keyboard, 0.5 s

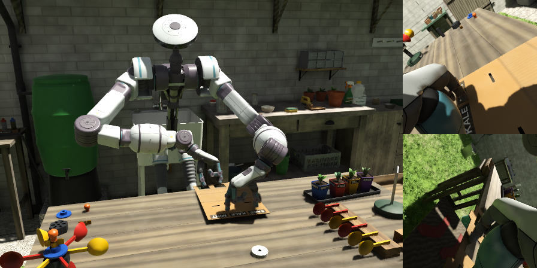R 48 666 1467, 16 84 -51, 97 -2 25, 37, tips 24 19 154, 22 97 155, 8 54 93. L 157 634 1176, 0 100 -3, 96 1 26, 68, tips 22 2 153, 22 -118 155, 8 -55 93. Base. Camera 1502, 0 28 96, 100 1 0

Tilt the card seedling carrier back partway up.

R> d1 r13 w4 k1 x1 thumb -4 0 0 L> d1 f1
